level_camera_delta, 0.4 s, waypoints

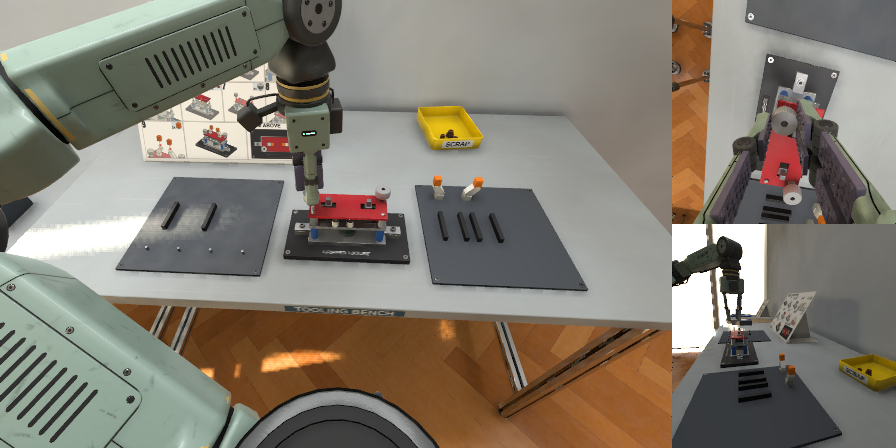R -40 326 383, 0 100 0, -17 0 99, 24. Base. Camera 1319, 0 73 68, 100 0 0

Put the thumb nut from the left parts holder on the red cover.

R502503500500496499491
